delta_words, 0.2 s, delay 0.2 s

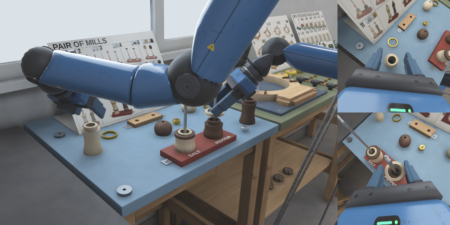R 130 325 844, -71 70 -2, -4 0 100, 55. L -211 311 782, 22 71 67, 95 1 -31, 60. Base. Camera 422, 0 38 93, 100 0 0

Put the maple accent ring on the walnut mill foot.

R down 23 tipaway 0 close 10 L right 0 B500500500
